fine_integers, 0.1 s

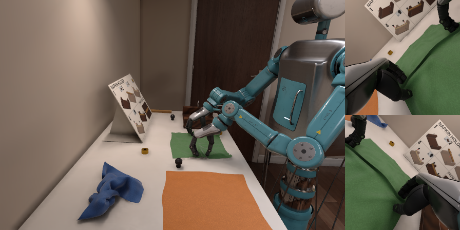R 484 -149 15, 0 0 -100, 100 9 0, 26, tips 15 23 125, 21 64 126, 4 65 125. L 478 65 15, 0 0 -100, -100 5 0, 28, tips 14 -22 125, 21 -65 125, 4 -64 125. Base. Camera 605 895 436, 0 -95 -30, -100 -2 4
48422,-14931,1512,-21136,-23185,-2,2626,1462,2340,12491,2078,6447,12558,405,6485,12523,47834,6456,1504,21596,-22779,23,2793,1446,-2184,12491,2120,-6542,12544,393,-6412,12517,0,0,0

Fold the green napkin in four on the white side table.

48399,-15009,886,-21137,-23175,87,1527,1512,3036,12441,2078,5850,12558,406,5985,12523,47909,6555,997,21608,-22789,-36,1696,1546,-2937,12392,2120,-6042,12544,392,-5913,12517,1,2,0
